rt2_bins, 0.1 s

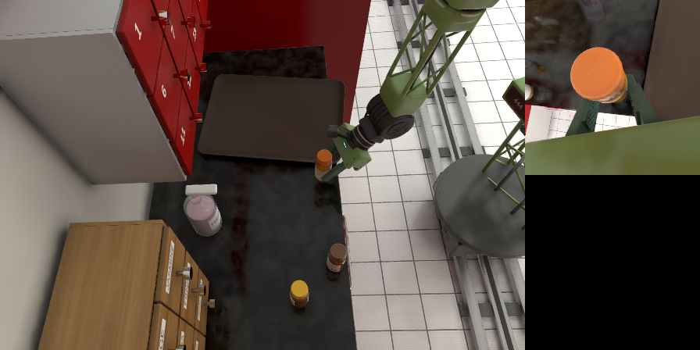R 832 -24 61, 68 -2 -73, -3 -100 0, 42. Camera 1078 486 1030, -8 -50 -86, -95 30 -8

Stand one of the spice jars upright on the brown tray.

0 137 114 127 128 127 123 177
